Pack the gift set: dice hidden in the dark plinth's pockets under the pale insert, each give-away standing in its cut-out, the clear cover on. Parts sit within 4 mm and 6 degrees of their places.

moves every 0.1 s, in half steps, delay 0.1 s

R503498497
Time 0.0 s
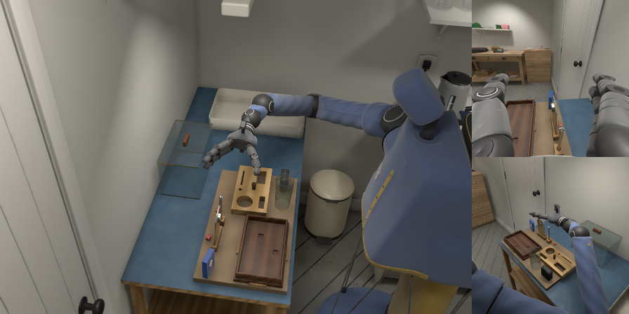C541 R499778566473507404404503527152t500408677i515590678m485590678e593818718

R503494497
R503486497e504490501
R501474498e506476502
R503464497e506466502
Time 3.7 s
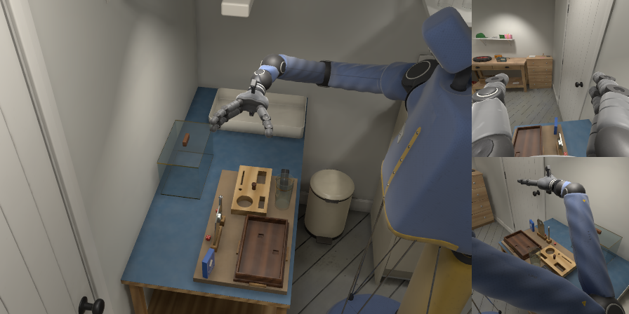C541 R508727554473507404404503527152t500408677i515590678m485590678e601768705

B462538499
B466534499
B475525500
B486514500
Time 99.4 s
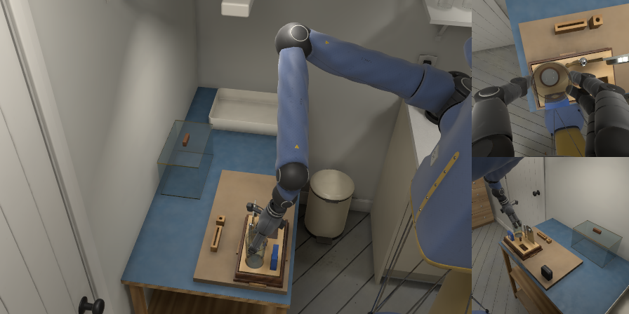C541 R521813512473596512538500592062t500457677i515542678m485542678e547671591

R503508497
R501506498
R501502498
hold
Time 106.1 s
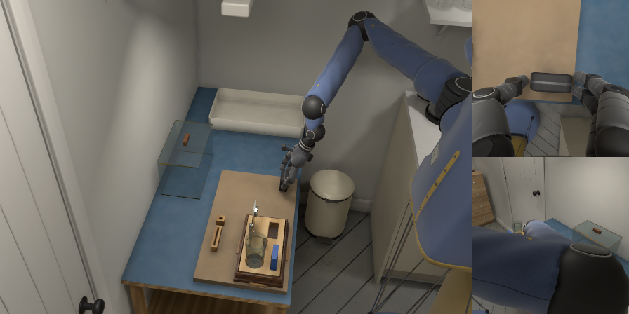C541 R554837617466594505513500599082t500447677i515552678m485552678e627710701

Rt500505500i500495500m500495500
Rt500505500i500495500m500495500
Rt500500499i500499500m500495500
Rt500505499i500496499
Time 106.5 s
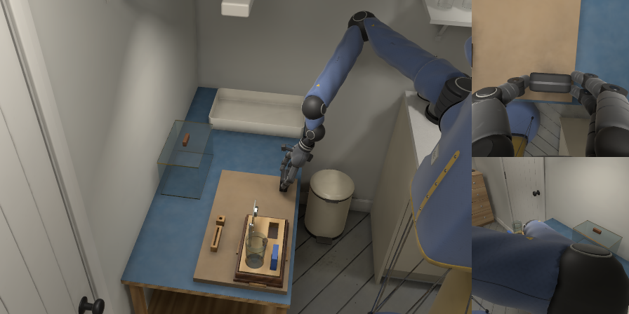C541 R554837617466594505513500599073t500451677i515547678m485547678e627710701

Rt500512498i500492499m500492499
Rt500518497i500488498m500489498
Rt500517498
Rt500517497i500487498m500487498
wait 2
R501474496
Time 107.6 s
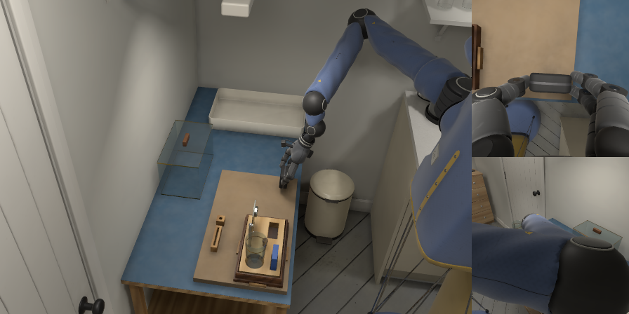C541 R553831615465594505514500599070t500453676i515546678m485546678e624706700

R461476395
R466484392e380488421
R473484393e390482416
R479484390e395482410
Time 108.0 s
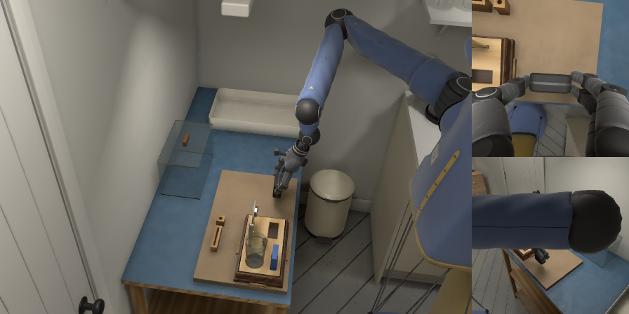C541 R544824593466594505514500599070t500453676i515546678m485546678e598701684

R483484388
R488482387
R494486387
R497486387e419488394
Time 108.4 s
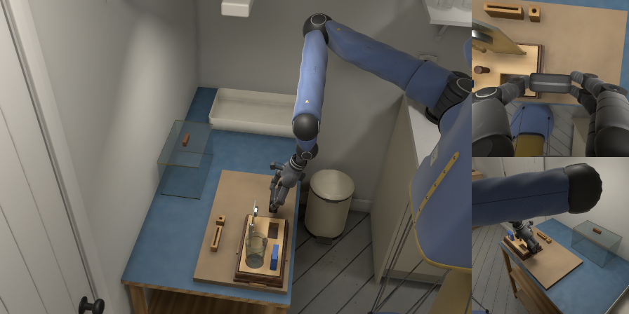C541 R540821570466594505514500599070t500453676i515546678m485546678e575697663

R500490395e431488402
R502508428e453486423
R504526464e474490451
R502520489e492492482
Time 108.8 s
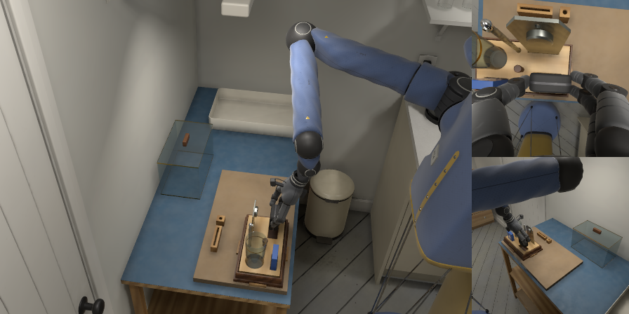C541 R539820549466594505514500599070t500453676i515546678m485546678e560694641

hold
hold
hold
hold
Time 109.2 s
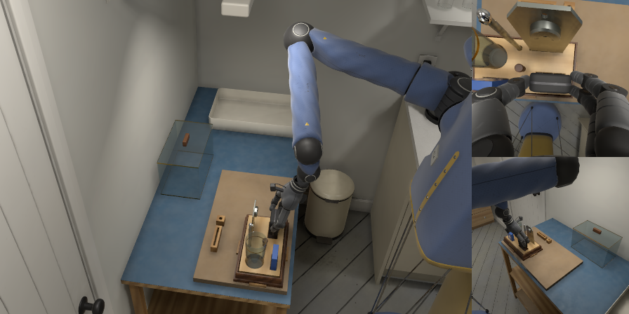C541 R539823548466594505513500599070t500453676i515546678m485546678e558692637

R501502498
R501506498501500498500
R500508500503500497500
R500510500503502497500
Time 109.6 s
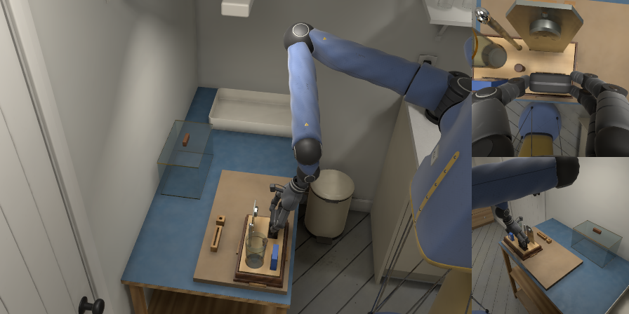C541 R539824548466594505513500599070t500453676i515546678m485546678e558693637

R501510498
R503508497
R503508497
R503510497
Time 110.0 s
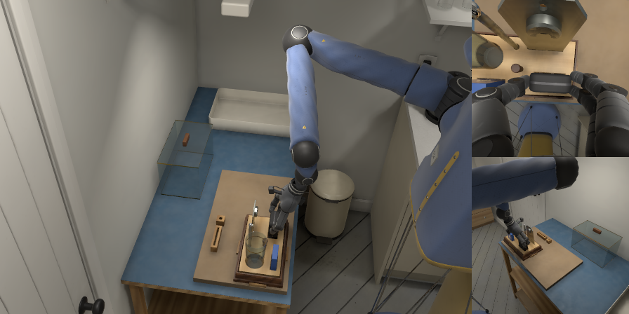C541 R539826548468594506514498599070t500453676i515546678m485546678e557695636

R501510498
R501508498
R501508498
R503508497
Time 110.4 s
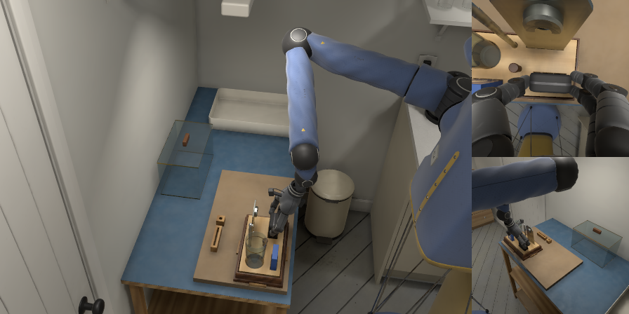C541 R539829548468594506514498599070t500453676i515546678m485546678e557697636

R503510497
R503508497
R503510497
R503508497
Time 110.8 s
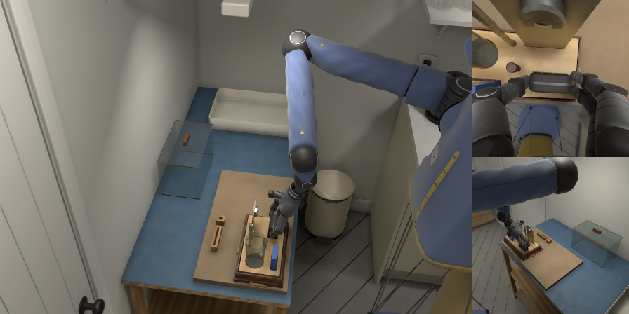C541 R539832548468594506514498599070t500453676i515546678m485546678e556699636

R501506498
hold
hold
Rt500513499i500490499m500490499
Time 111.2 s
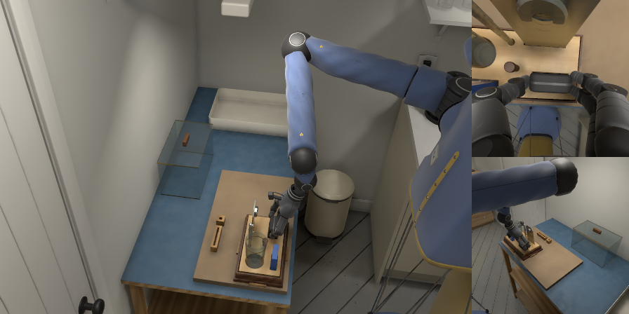C541 R539833548468594506514498599070t500453676i515546678m485546678e556700636

Rt500504500i500497500m500496500
Rt500499500i500501500m500501500
Rt500498500i500502500m500502500
Rt500497500i500503500m500503500
Rt500496500i500504500m500504500
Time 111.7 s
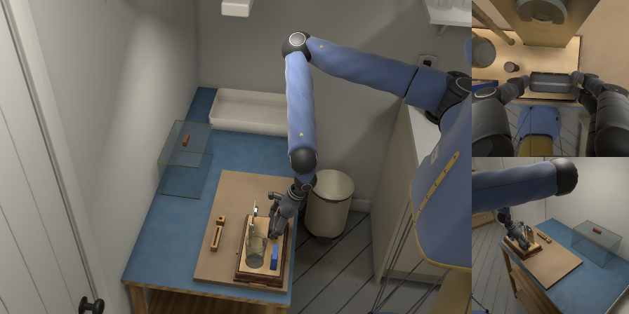C541 R539833548468594506514498599075t500451676i515548678m485548678e556700636

R503498497t500494500i500506500m500506500
hold
hold
Ri500501500m500501500
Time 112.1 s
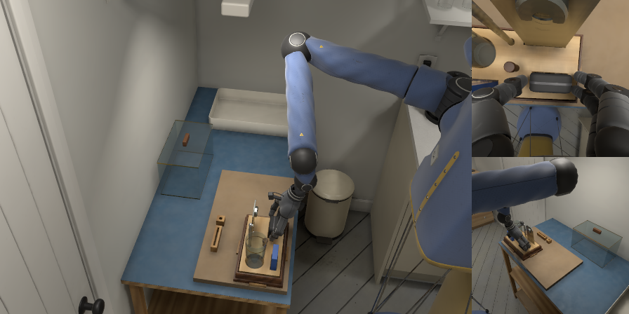C541 R539834548468594506514498599087t500445676i515554678m485554678e556700636

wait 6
R503474500
R503448500
R500418500e515436513
R495402503500502497500e523424520
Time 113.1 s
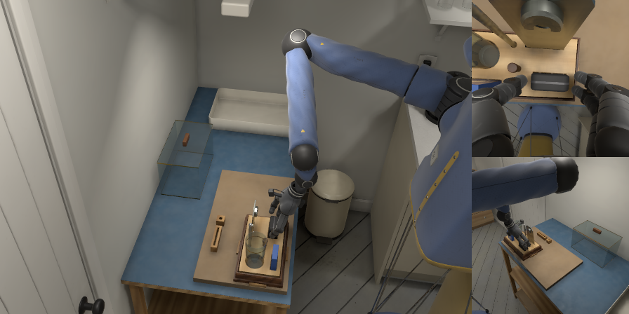C541 R539828548467594506514499599087t500445676i515554678m485554678e557696637

R485390514498508496500e535420536
R475394526495512496500t500505500i500496500m500496500e546428547
R459408541494518495500t500512500i500488500m500488500
R446422557492526493500t500512500i500488500m500488500
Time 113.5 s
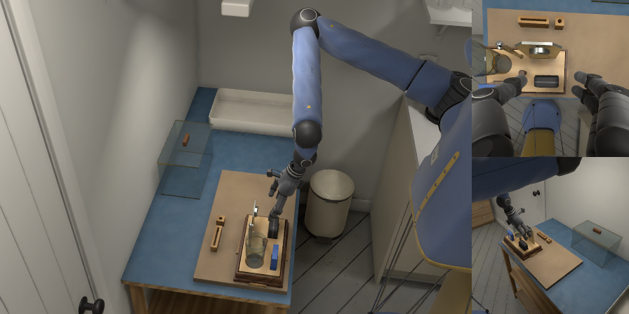C541 R537810551469595506518499598087t500445676i515554678m485554678e564679643

R434444567491532492500t500512500i500488500m500488500
R428464572491534492500t500512500i500488500m500488500
R428482572488536492500t500512500i500488500m500488500
R429490574488536492500t500501500i500499500m500498500e535516548
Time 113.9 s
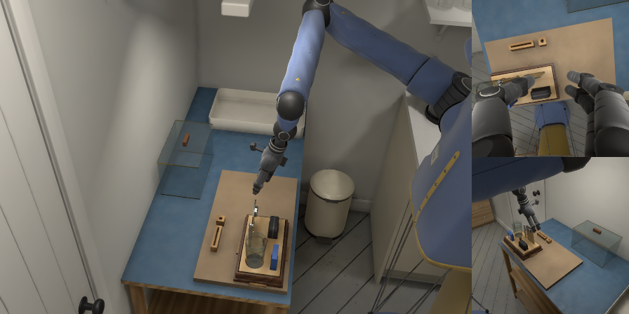C541 R522795566476597505540505592054t500461676i515538678m485538678e575675656

R432496573490536494500t500506499i500495499m500494499e527516536
R432496573490536494500t500501500i500499500m500498500e522522532
R433498572490536494500t500507499i500494499m500494499e515524523
R432498573490536494500t500502500i500498500m500498500e511518518
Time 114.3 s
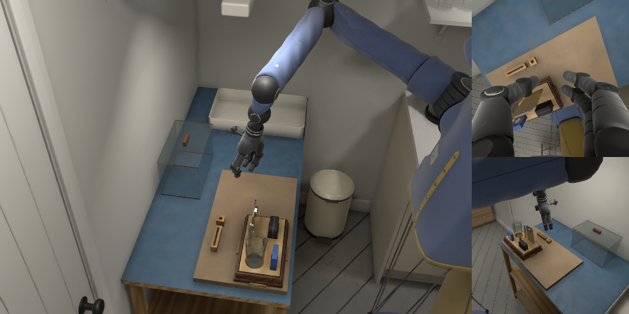C541 R507794582483599502563509577040t500468676i515532678m485531678e581678664

R432498573490536494500t500503500i500498500m500497500e507522514
R433496572490536494500t500508498i500494499m500493498e501524508
R433496569490536494500t500501500i500499500m500499500
R434498570490536494500t500497501i500500501m500502501
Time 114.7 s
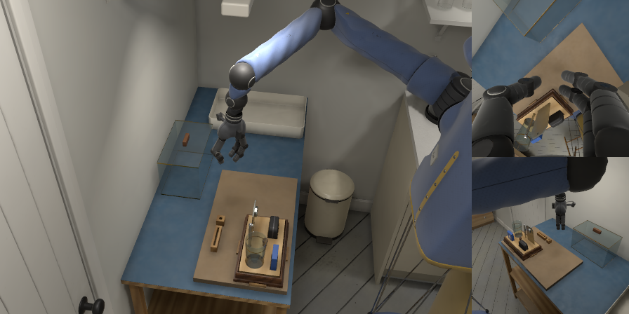C541 R492794598489599497582511556031t500473675i515528677m485526677e582682667

R433498572490536494500i500502501
R432496573490536494500
R432498571490536494500m500501500e474514475
R430496572490536494500e466500463
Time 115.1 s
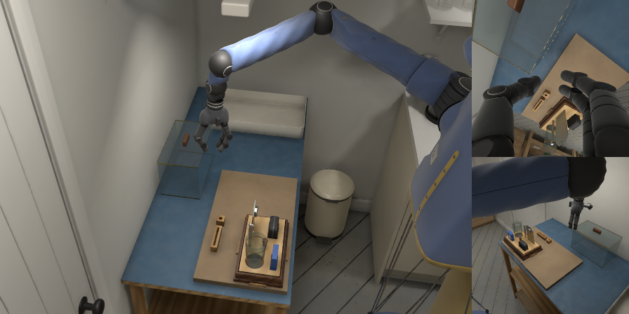C541 R477794615494599491595509531035t500471676i515528678m485528678e580686666

R429494576490536494500e460502455
R426494577490536494500
R429500576492536493500
R433502572492534493500e437528420
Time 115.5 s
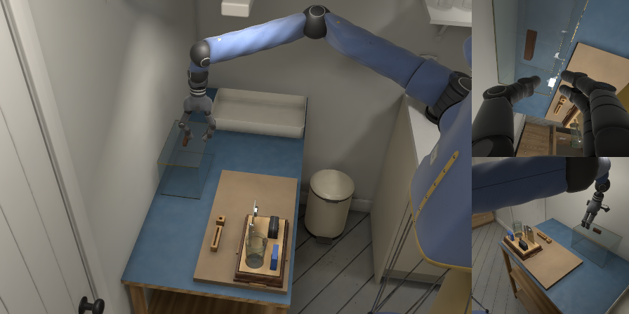C541 R462794631497598483600504504035t500471676i515528678m485528678e572687658

R453514546494524498500e448528432
R474524518500512500500
R495524503502504501500
hold
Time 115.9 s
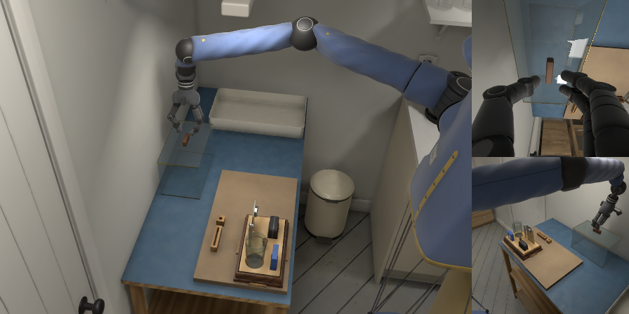C541 R451798642498598478599499486035t500471676i515528678m485528678e563692646

hold
hold
hold
hold
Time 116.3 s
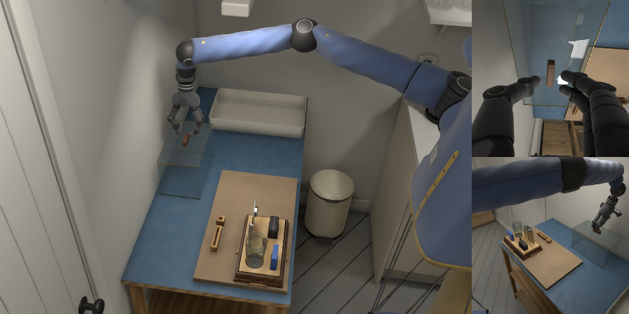C541 R451799642497598478599500486035t500471676i515528678m485528678e563693646

R504498495
R504498495
hold
hold
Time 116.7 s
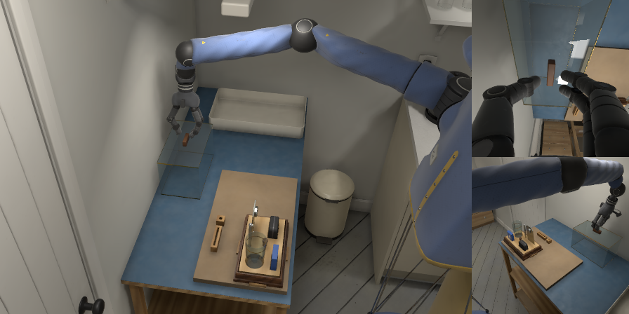C541 R450799642497598479599500486035t500471676i515528678m485528678e563693646

R504512495
R504526495503500500500
R502534494
R504528493
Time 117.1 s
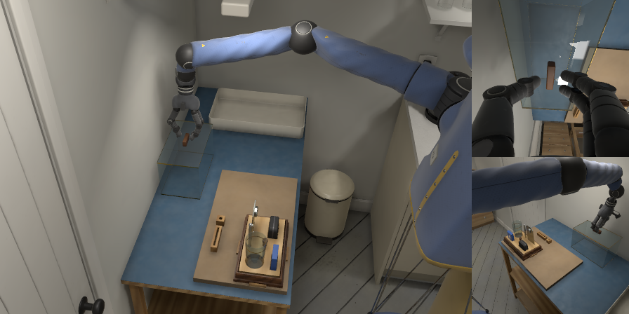C541 R450802642497598479599500486035t500471676i515528678m485528678e563695646

R504516495
hold
hold
Rt500504500i500496500m500496500
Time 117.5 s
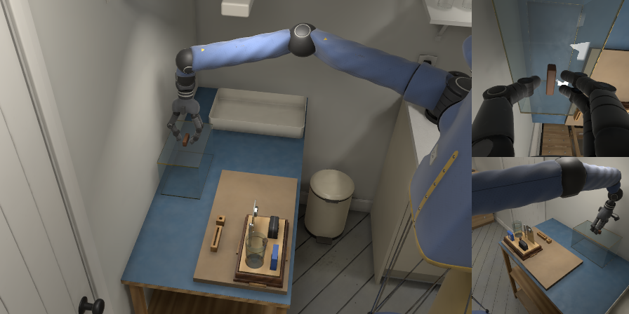C541 R450807641497598480599500486035t500471676i515528678m485528678e562697646

R504496495i500495500m500495500
Rt500505500i500495500m500495500
Rt500505500i500495500m500495500
Rt500504500i500495500m500495500
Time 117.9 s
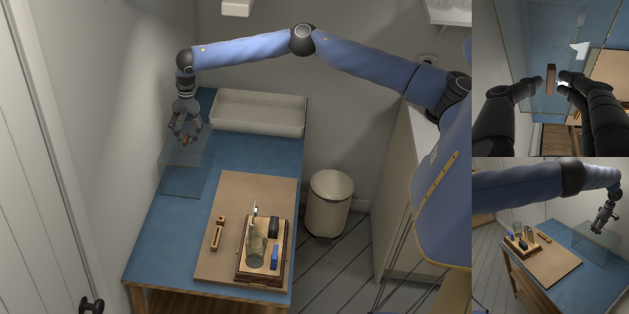C541 R450806641497598480599500486026t500475676i515523678m485523678e562697646

Rt500504500i500495500m500495500
Rt500504500i500495500m500495500
Rt500504500i500495500m500495500
Rt500504500i500495500m500495500
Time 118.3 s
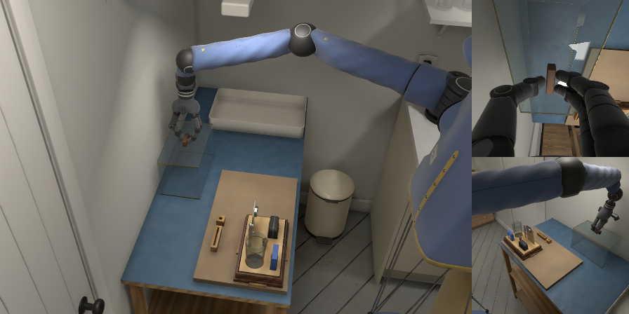C541 R450806641497598480599500486015t500481676i515518678m485518678e562697646

Rt500503499i500497499m500497499
Rt500510495i500492496m500492496
Rt500517492i500487494m500486494
Rt500519492i500485494m500485494
Rt500518492m500485494
hold
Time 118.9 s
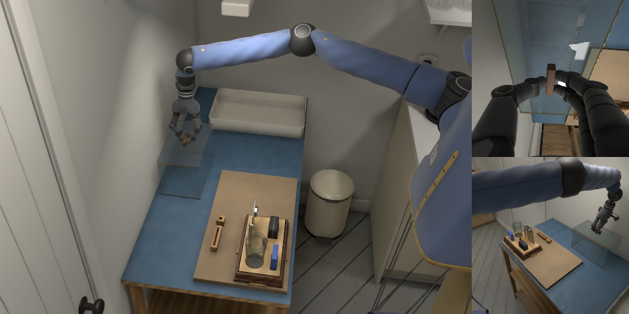C541 R450807641497598480599500486010t500483676i515516678m485516678e562697646

Ri500485494
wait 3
R504494498
hold
hold
R504494498
hold
hold
R504472498
R504446498
R504412495
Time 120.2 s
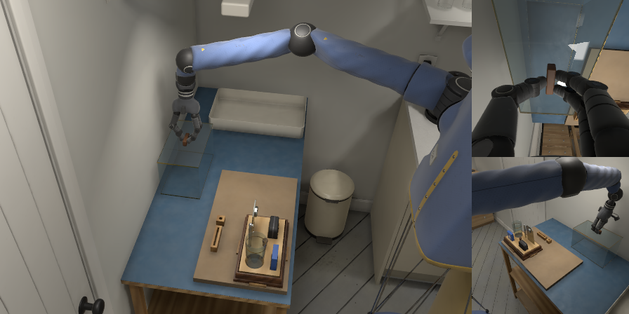C541 R450806641497598480599500486010t500483676i515516678m485516678e563696646

R507392492
R510380488
R516386482e498436475
R522390471e507428482
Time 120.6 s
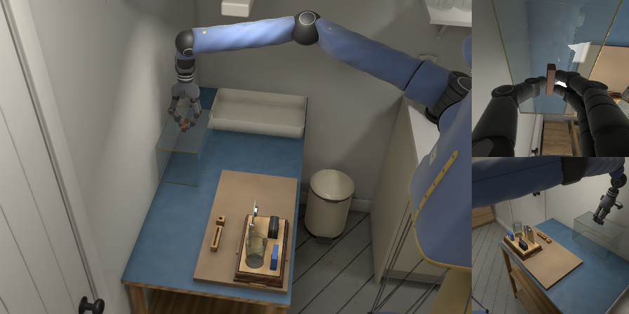C541 R451785641496598480599501486010t500483676i515516678m485516678e565684647

R531394461e515434492
R541406446e524438502
R550420435e530438508
R557434425e531448513
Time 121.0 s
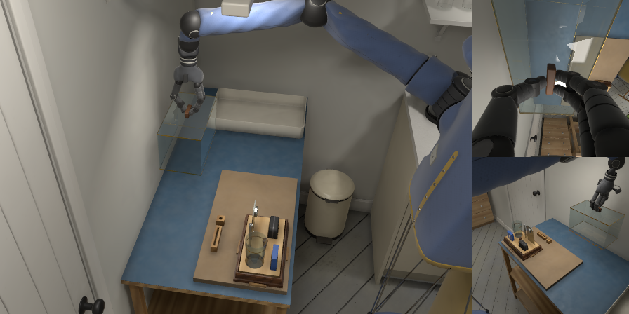C541 R457764633496598480599501486010t500483676i515516678m485516678e572668649

R560448417
R564464413
R567472410
R567480410e521480513
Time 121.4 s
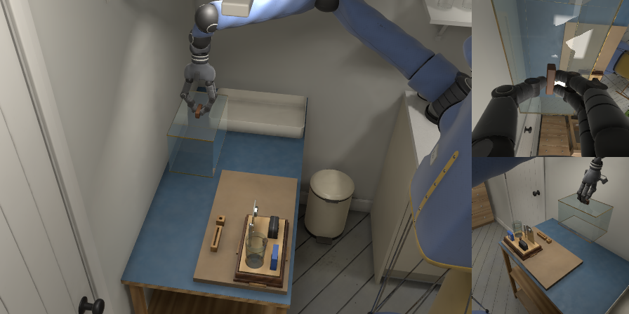C541 R469753616496598480599501486010t500483676i515516678m485516678e581658655

R567480407e519470503
R568482405e516478503
R568482405e512490505
R568484408e505498504
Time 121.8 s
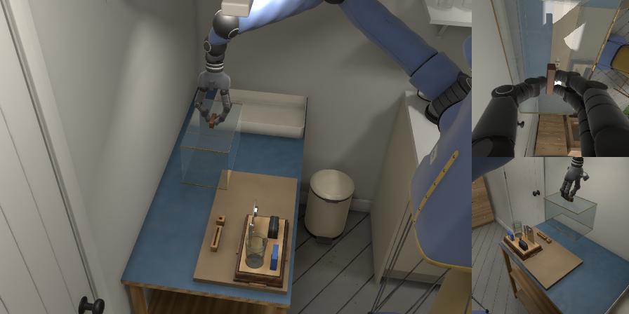C541 R483750597496598481599501486010t500483676i515516678m485516678e587652658

R567482407e502498501
R567482407e498496496
R566482404e497494492
R566482404e493496489
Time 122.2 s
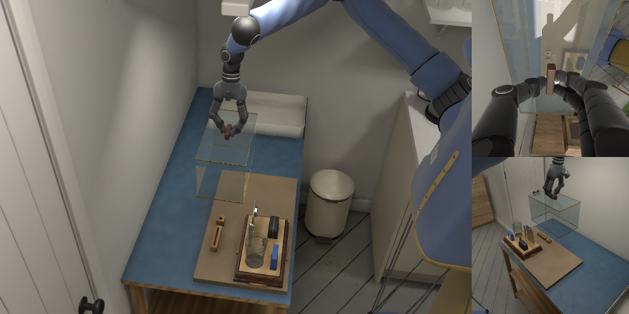C541 R497747578496598481599501486010t500483676i515516678m485516678e589650659

R568484405e490496487
R567488407e487498484
R567494407e483500483
R565510408e477506480
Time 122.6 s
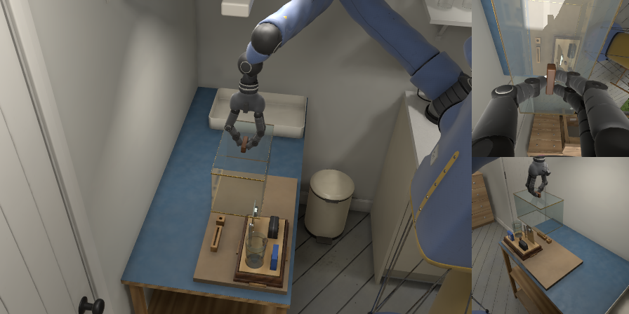C541 R511745558496598480599501486010t500483676i515516678m485516678e588648656

R561526413e471514478
R551542428e470524480
R541552443e469530484
R533562455e468538488
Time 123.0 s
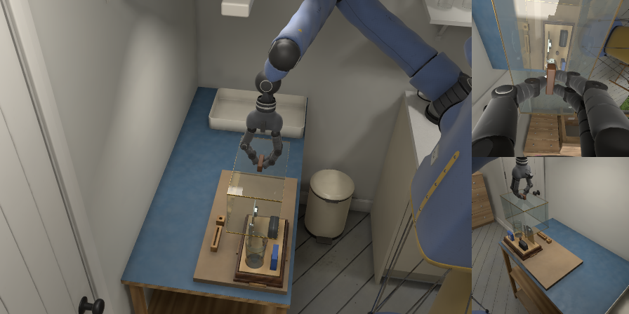C541 R523750541496598480599501486010t500483676i515516678m485516678e582649650

R525566468e471542494
R518572479e474546496
R513574485e474548496
R508574491e476550498
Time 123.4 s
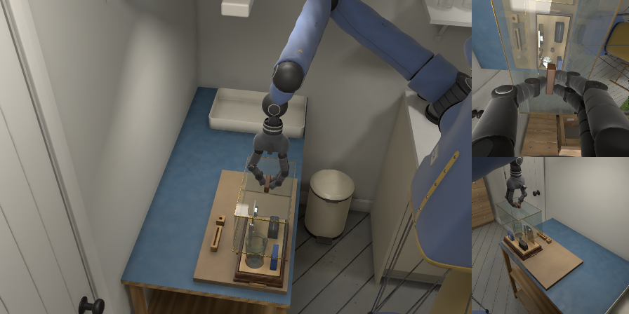C541 R528766534497598480599500486010t500483676i515516678m485516678e575657647

R504572493e479550500
R503564497e483544501
R504546498e489534504
R504522498e495520503
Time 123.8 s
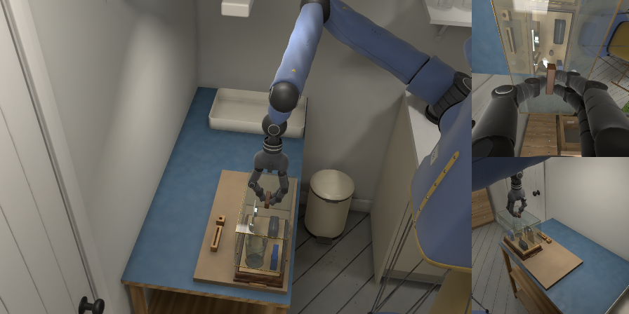C541 R529782533497598480599500486010t500483676i515516678m485516678e570666646

hold
hold
hold
hold
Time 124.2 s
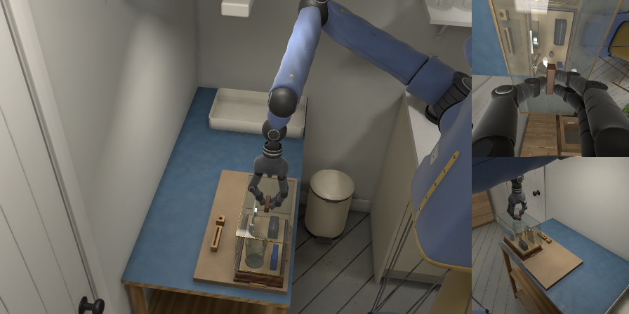C541 R529786533497598480599500486010t500483676i515516678m485516678e569668646

hold
R500496497
R500498497
hold
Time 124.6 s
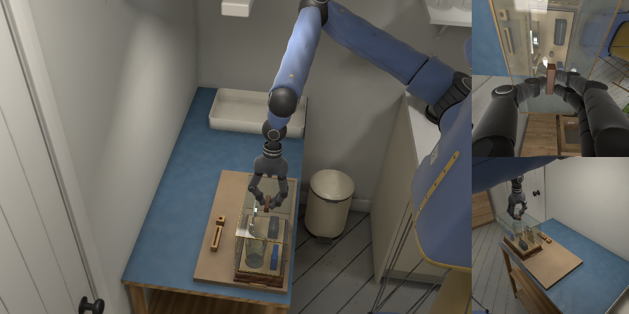C541 R529786533497598480599500486010t500483676i515516678m485516678e569668646

hold
hold
R501496498
R500500497501500498500
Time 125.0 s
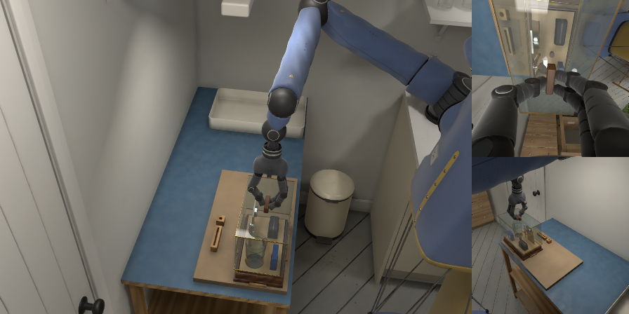C541 R529786533497598480599500486010t500483676i515516678m485516678e569669646

R500504494
R500506494500498497500
R500506494
R501506496
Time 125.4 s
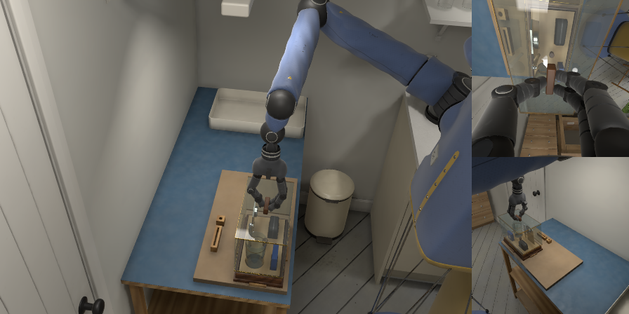C541 R528788532499598480599499486010t500483676i515516678m485516678e568670645

R503506497
R503506497
R503506497
R503506497
